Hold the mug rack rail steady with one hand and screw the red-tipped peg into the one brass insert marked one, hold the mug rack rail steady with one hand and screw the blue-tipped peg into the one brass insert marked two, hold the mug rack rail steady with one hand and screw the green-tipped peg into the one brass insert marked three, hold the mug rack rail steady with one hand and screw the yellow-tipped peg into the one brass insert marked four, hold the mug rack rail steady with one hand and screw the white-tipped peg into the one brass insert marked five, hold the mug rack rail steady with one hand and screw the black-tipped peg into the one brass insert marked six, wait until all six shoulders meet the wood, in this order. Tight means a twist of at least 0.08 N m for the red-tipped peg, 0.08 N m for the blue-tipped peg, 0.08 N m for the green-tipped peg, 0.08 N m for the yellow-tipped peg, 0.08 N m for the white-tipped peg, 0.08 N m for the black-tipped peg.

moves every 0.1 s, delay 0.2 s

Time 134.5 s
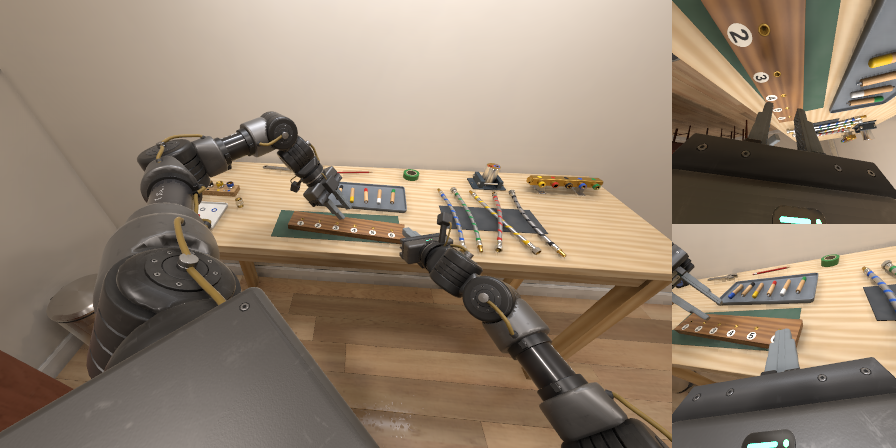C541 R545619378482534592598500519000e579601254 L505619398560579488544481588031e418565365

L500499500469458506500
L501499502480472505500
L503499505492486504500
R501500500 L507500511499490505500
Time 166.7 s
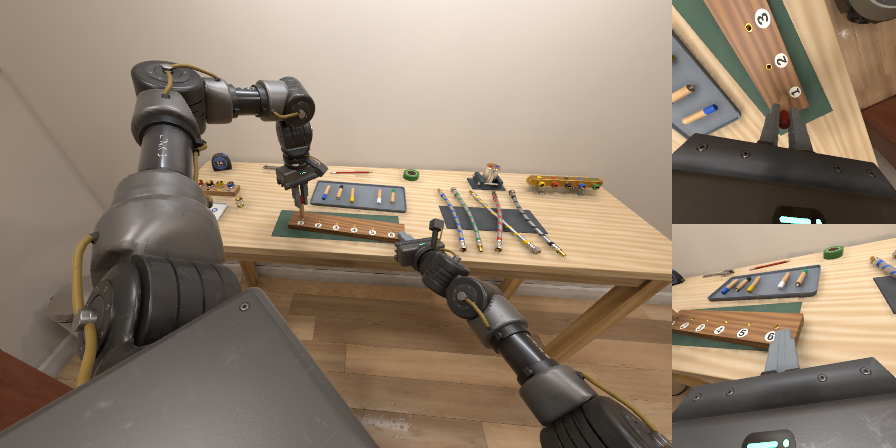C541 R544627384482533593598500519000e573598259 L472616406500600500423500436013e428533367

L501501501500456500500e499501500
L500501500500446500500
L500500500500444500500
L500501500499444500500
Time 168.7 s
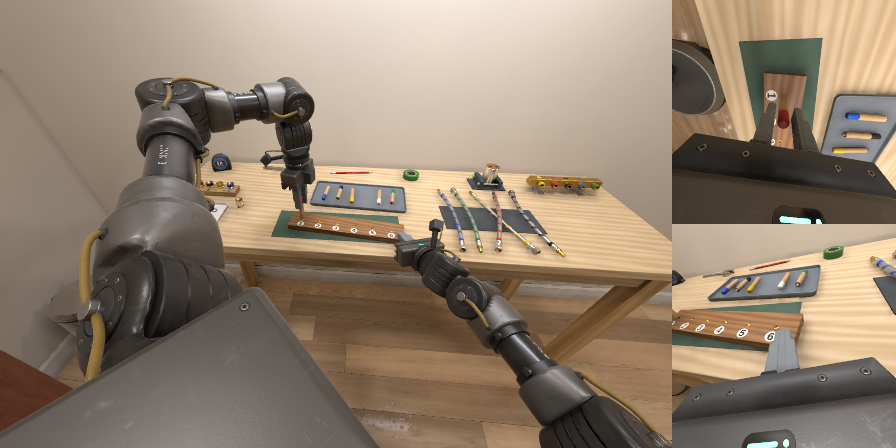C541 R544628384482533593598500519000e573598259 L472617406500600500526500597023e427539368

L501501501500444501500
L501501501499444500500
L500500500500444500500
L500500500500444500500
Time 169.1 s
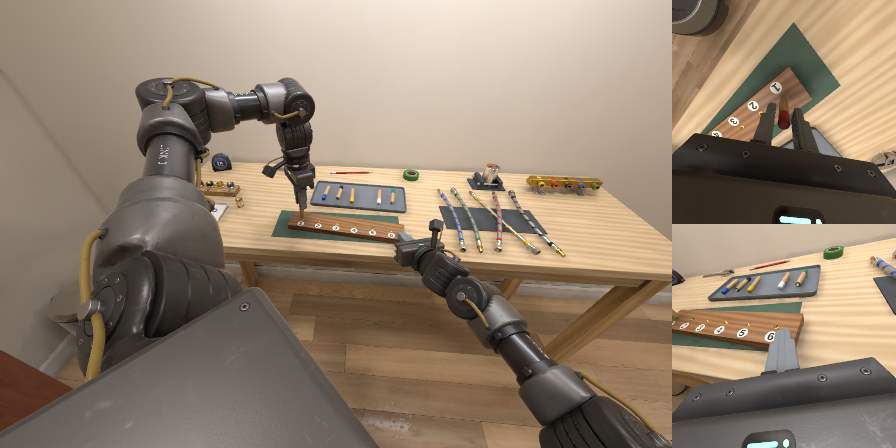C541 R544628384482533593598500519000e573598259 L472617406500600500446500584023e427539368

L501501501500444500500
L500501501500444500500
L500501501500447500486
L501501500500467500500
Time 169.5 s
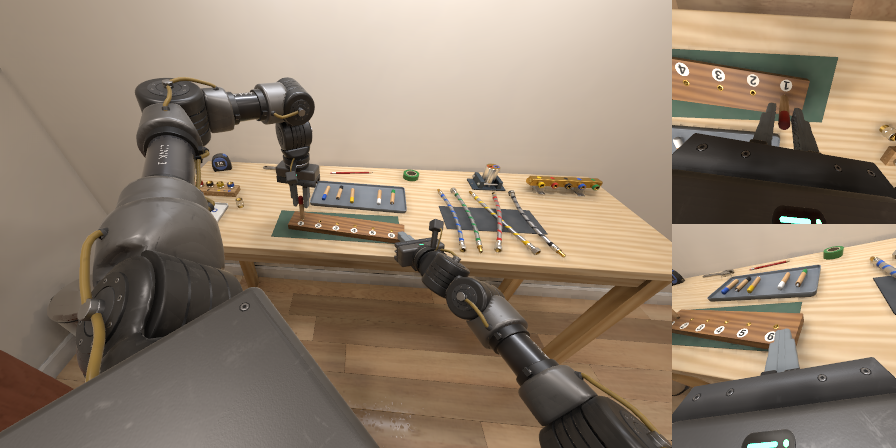C541 R544628384482533593598500519000e573598259 L472617406500600500404500528023e427539368

L501501500500490500500e500496499
L501501501499520500500
L501501501499544500500
L501501501500555500495
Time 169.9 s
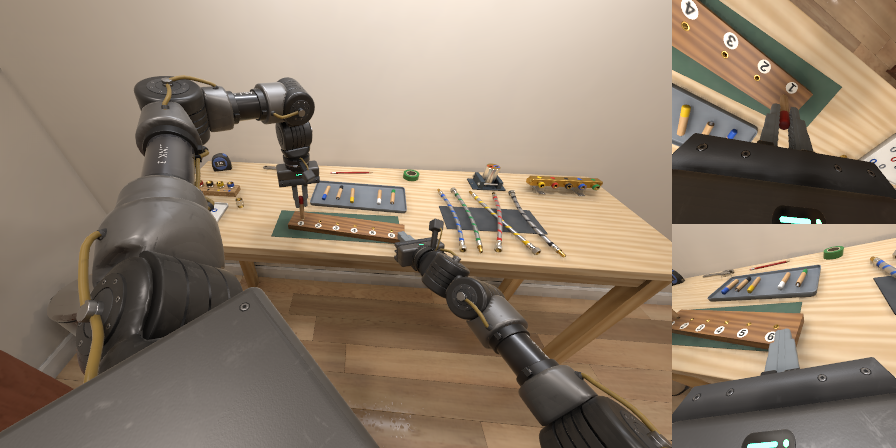C541 R544627384482533593598500519000e573598259 L472617405500600500402500482013e427538368

L500501500500557499500e499496499
L500501500500556500504
L501501500500556500500
L501501501500556500500e501495499
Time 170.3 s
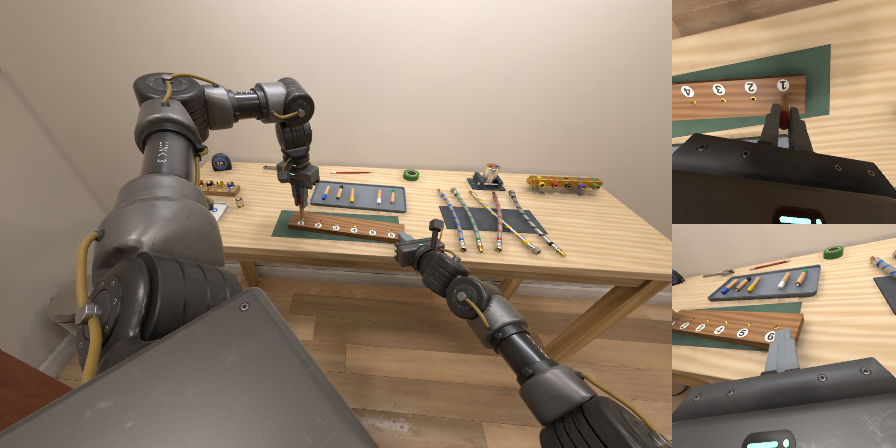C541 R544627384482533593598500519000e573598259 L472617406500600500413500549013e427537368

L501501501500556499500
L501501501500556500500
L501501501500557500500
L500501501499557500500e501495499
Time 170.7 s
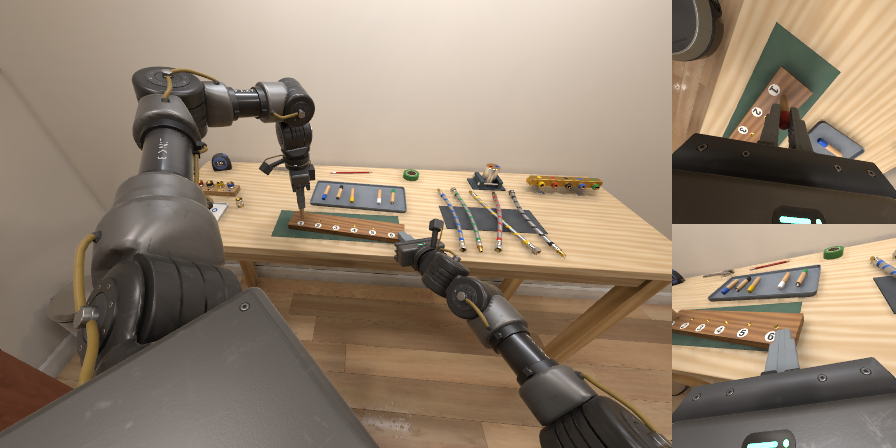C541 R544627384482533593598500519000e573598259 L472617406500600500477500597013e428535368

L501501501500556500500
L501501501500556500500e499501500
L500501501499557500500
L500501501499556500500
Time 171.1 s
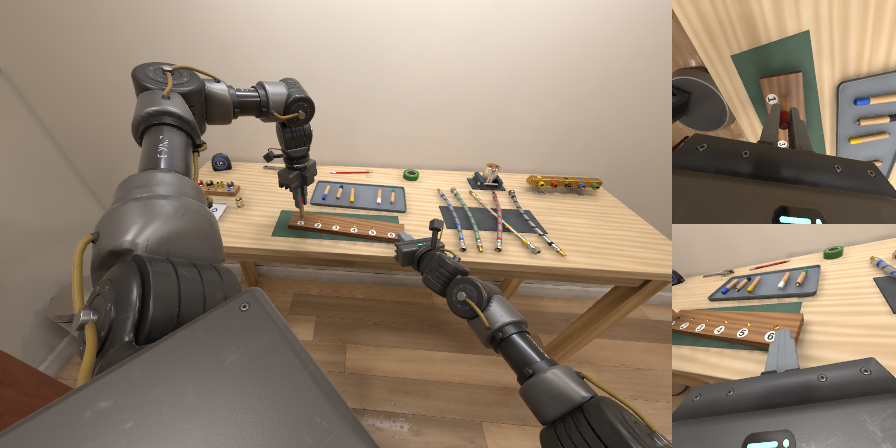C541 R544627384482533593598500519000e573598259 L472617406500600500565500576013e428534368

L501501500500556500500
L501501500500556500500
L501501501499556500500
L501501501499556500500
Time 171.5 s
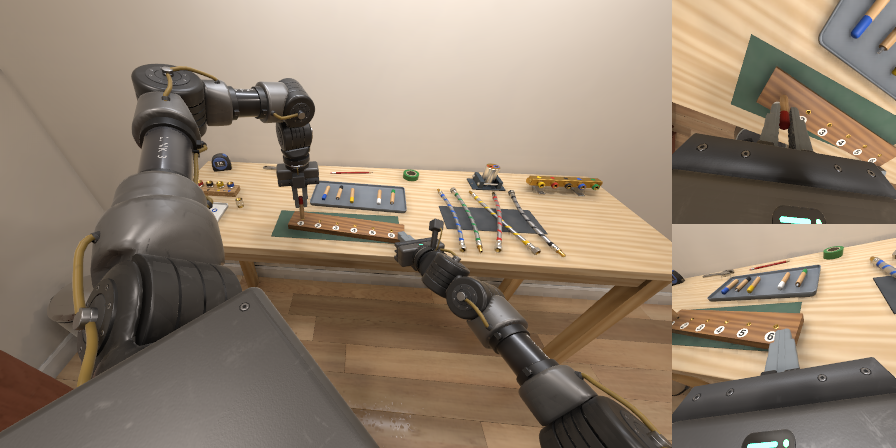C541 R544627384482533593598500519000e573598259 L472617406500600500600500503013e428534368

L501501501500557500500e498504500
L501501501500557500500
L500501501499557500500
L501501500499556500500
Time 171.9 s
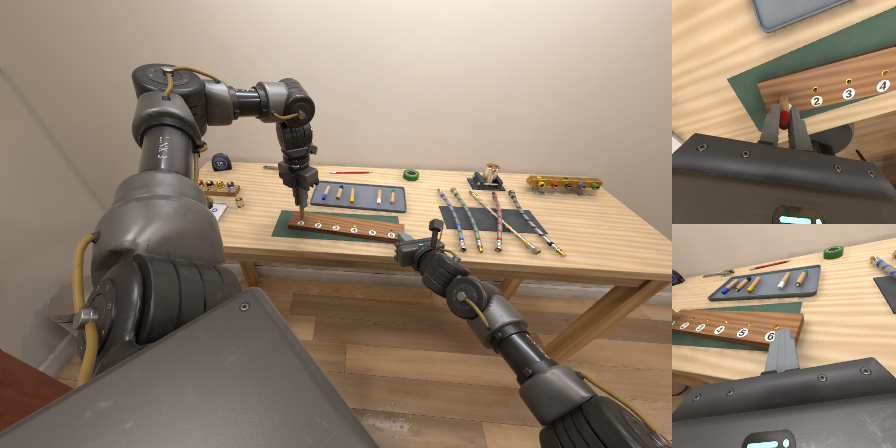C541 R544627384482533593598500519000e573598259 L472617406500600500569500428013e428534368

L501501500500557500500
L501501500500557500500
L501501500499557500500
L501501500499557500500
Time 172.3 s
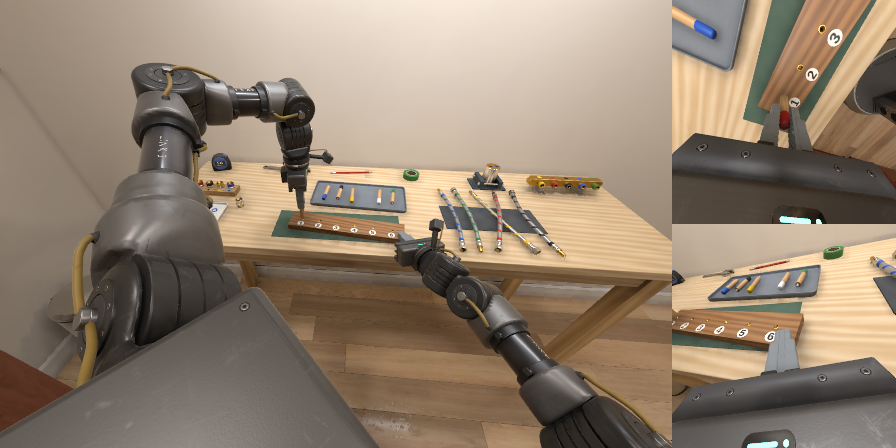C541 R544627384482533593598500519000e573598259 L472617406500600500494500400013e428534367

L501501501499553500500
L501501501499533500500
L501501500500512500500
hold
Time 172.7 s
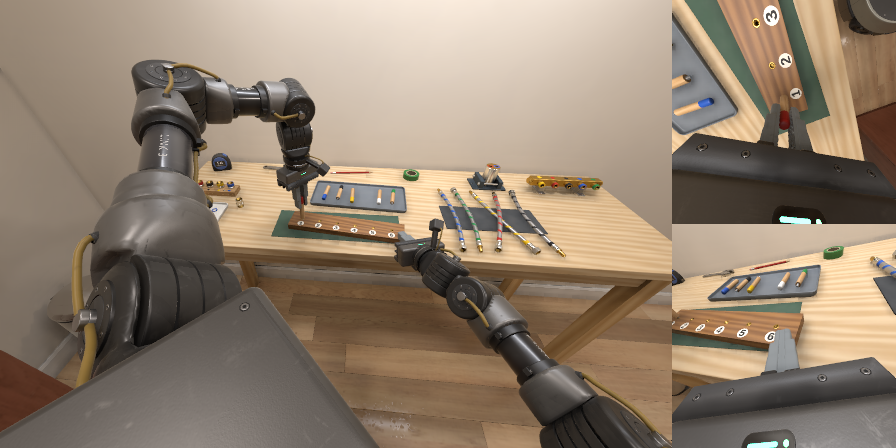C541 R544627384482533593598500519000e573598259 L472617406500600500426500433013e428533367

hold
L501501501499499500515
L501501501499495500510
L501501501500476500500
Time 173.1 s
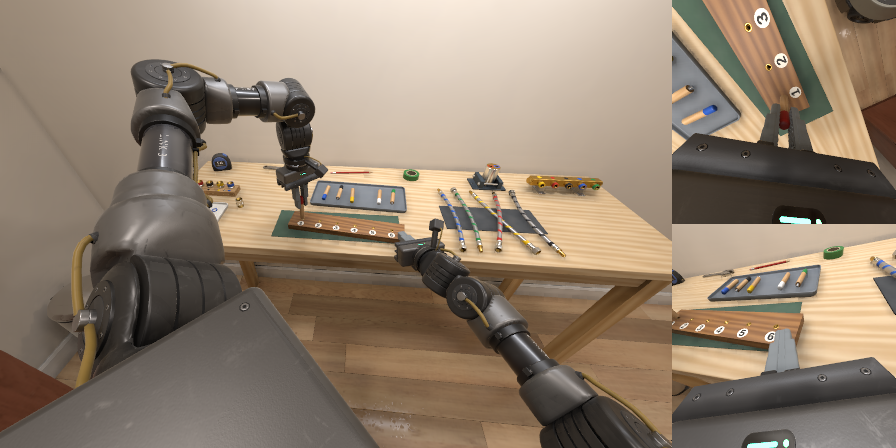C541 R544627384482533593598500519000e573598259 L472617405500600500423500437013e428533367

L501501501500456500500
L500501500500446500500
L500501500500443500500
L500501500499443500500e501502501
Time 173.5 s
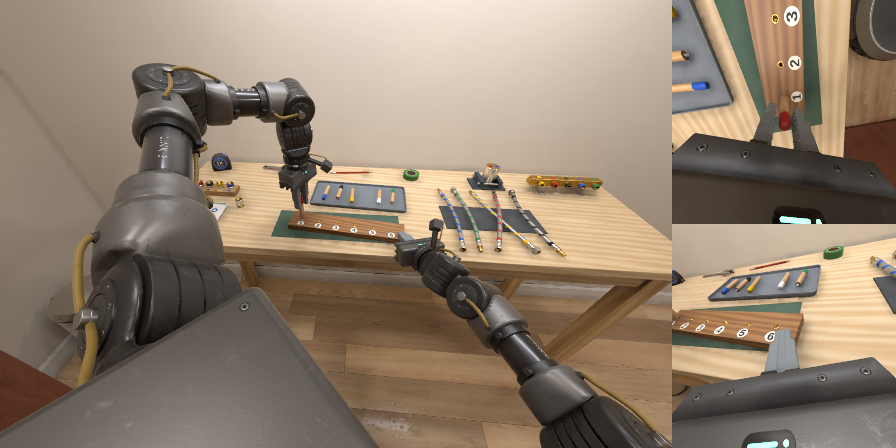C541 R544627384482533593598500519000e573598259 L472617406500600500457500410023e428534368

L500500501499444500500
L501500501500444500500
L500501501500444501500
L500501501500444501500
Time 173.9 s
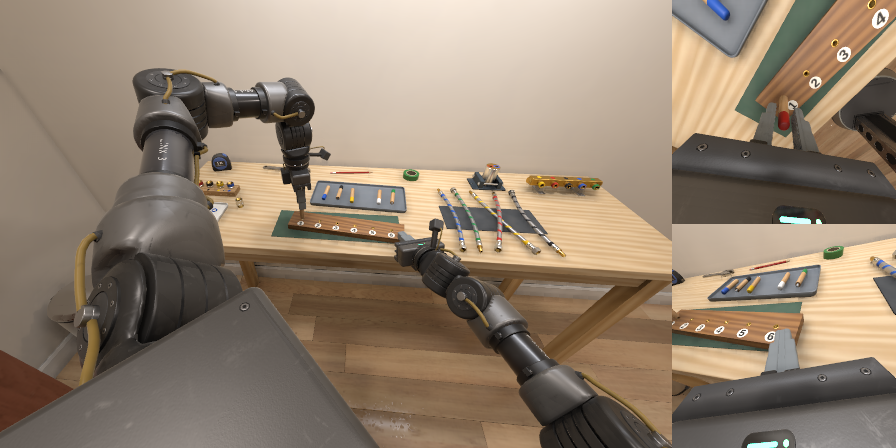C541 R544627384482533593598500519000e573598259 L472617405500600499538499407023e427536368

L500501501500444500500e500500500
L500501500500444500500
L501500500500443500500
L500501501500444500500
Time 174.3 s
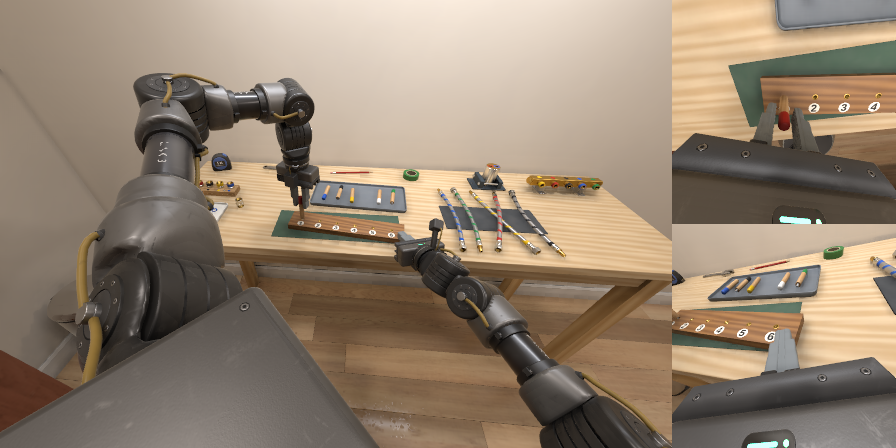C541 R544627384482533593598500519000e573598259 L472617406500600500594500465023e427537368

L500501501500444501500e502501501
L500501501499444501500
L502500501500444500500e501498500
L501501500500444500500
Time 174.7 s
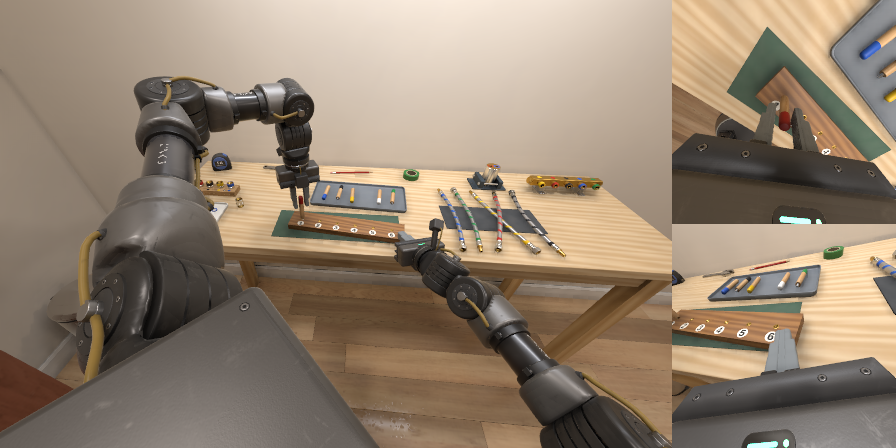C541 R544627384482533593598500519000e573598259 L472617405500600500593500536023e427539368

L500501500500444500500e500499500
L499501501500443500500
L501500501500443500500
L500501501499444500500
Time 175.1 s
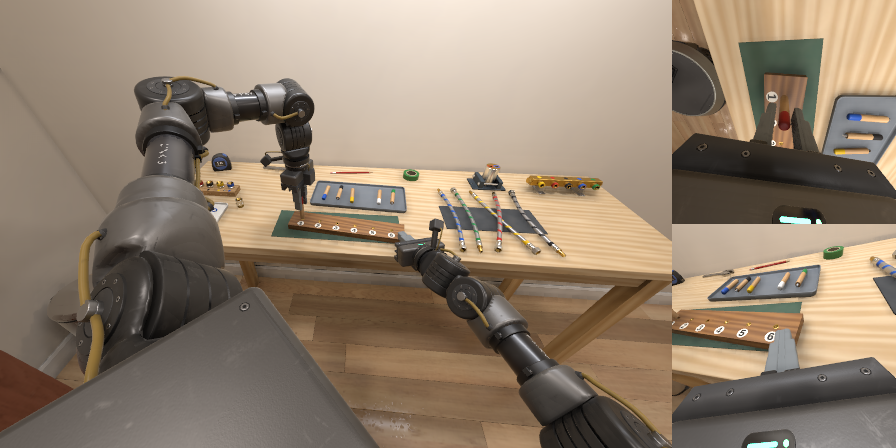C541 R544627384482533593598500519000e573598259 L472617405500600500526500596023e427539368

L501501501499444500500
L501501500500444500500
L501500500500444501500
L500500501499444500500
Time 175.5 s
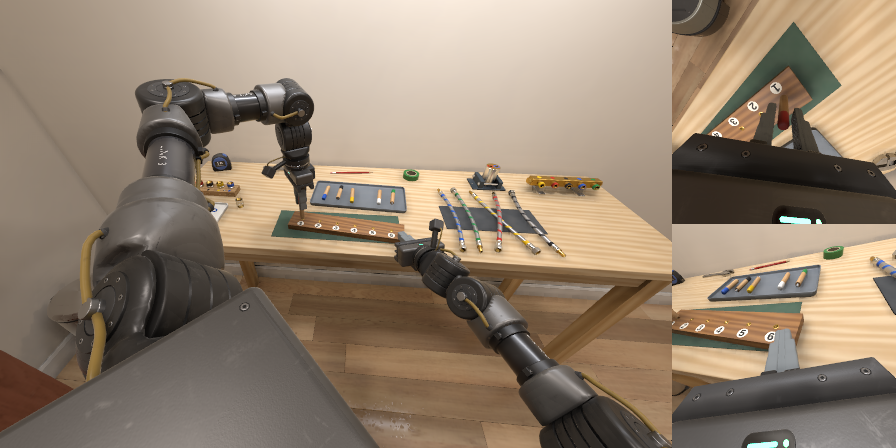C541 R544627384482533593598500519000e573598259 L472617406500600500446500584023e427540368

L501501501500444500500
L500502500500444500500
L500501500500448500486
L500500501500466500500
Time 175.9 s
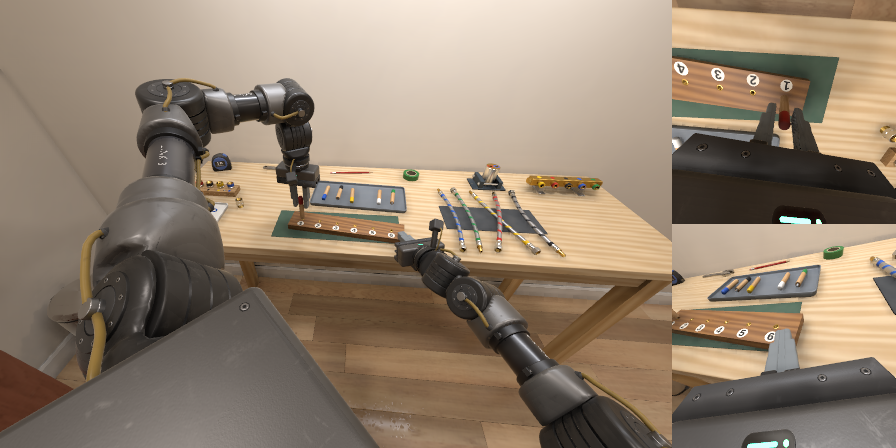C541 R544627384482533593598500519000e573598259 L472617406500600500402500518023e427540368

L501500501500490500500e502496500
L501501501499520500500
L501501501500544500500
L501501501500555500495e500496499
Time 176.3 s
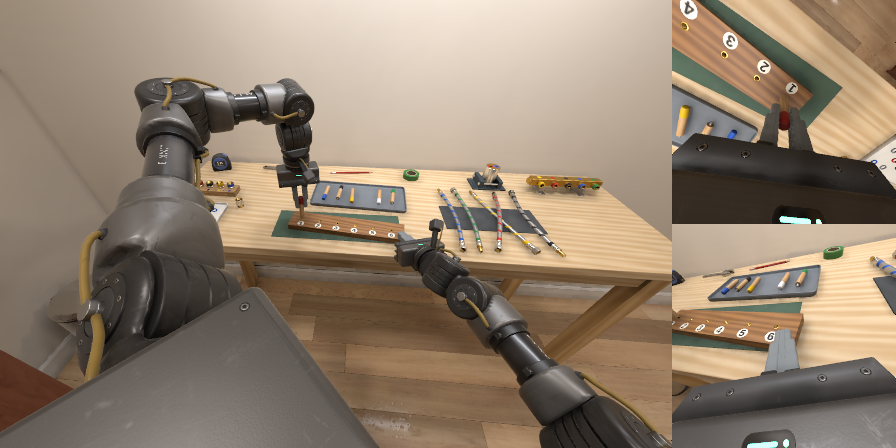C541 R544627384482533593598500519000e573598259 L472617405500600500402500479013e427539368

L500501501500557500500
L500501501500556500500
L501501501500557500500e500495499
L501501501500556500500
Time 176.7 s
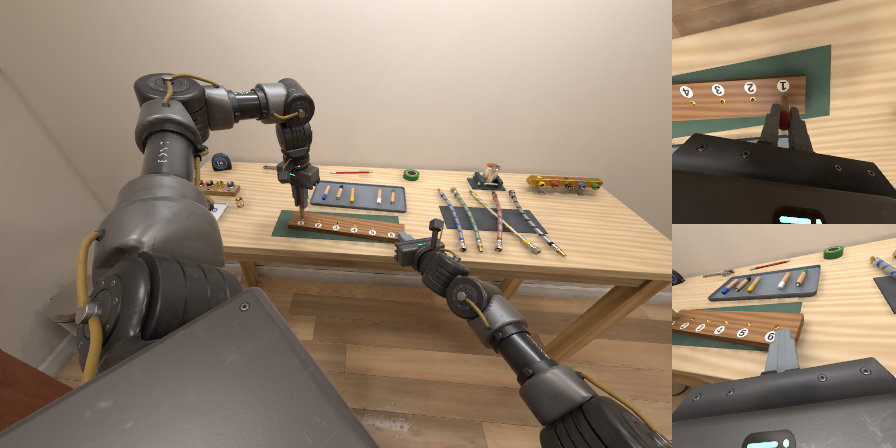C541 R544627384482533593598500519000e573598259 L472617406500600500418500558013e427537368

L501501501500557500500
L501501501500557500500
L501501501500557499500e501494499
L501501501500556499500
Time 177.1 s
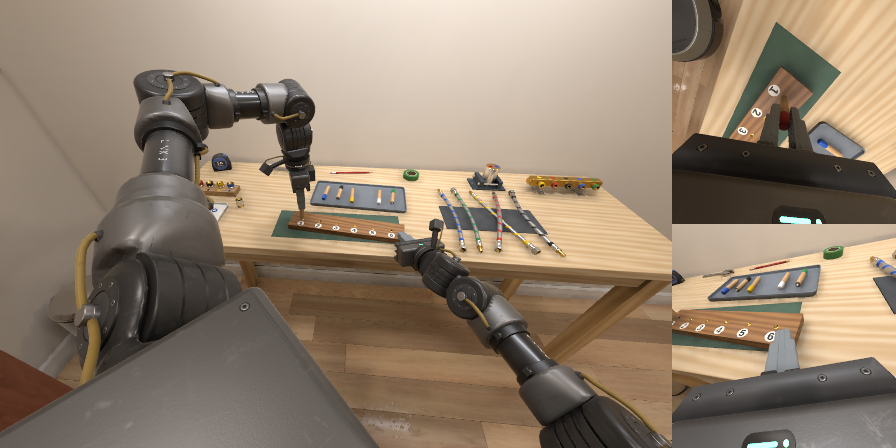C541 R544627384482533593598500519000e573598259 L472617406500600500487500599013e428536368

L501501501500556500500
L501501500500557500500e498503500
L500501500500557500500
L500501500499557500500
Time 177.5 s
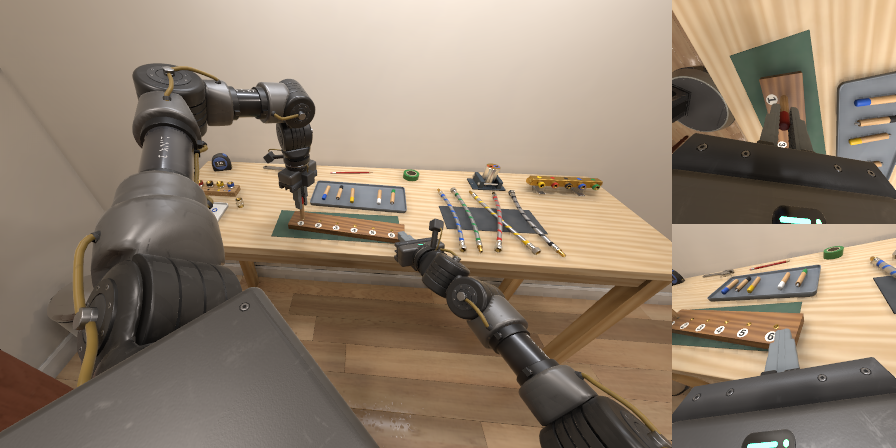C541 R544627384482533593598500519000e573598259 L472617406500600500556500583013e428534368

L501501500499556500500
L501501500500556500500
L501501500500557499500
L501501501499556500500
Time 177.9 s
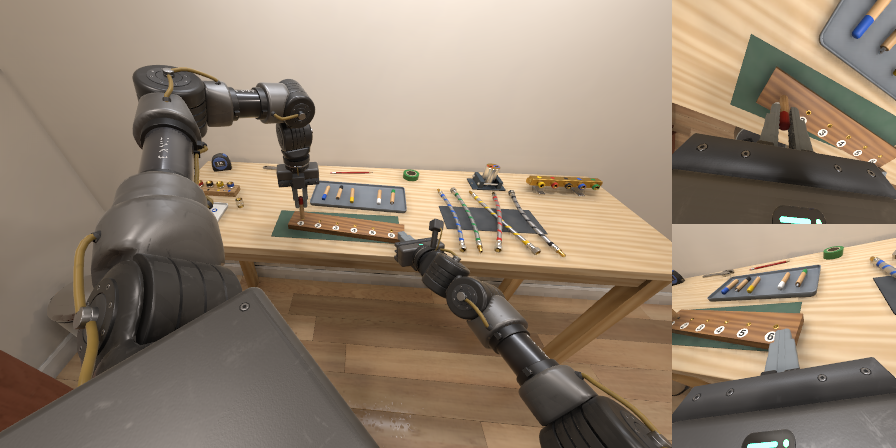C541 R544627384482533593598500519000e573598259 L472617406500600500600500503013e428535368

L501501501499556500500
L500501500500556499500e498503500
L500501500500557499500
L500501500500557500500
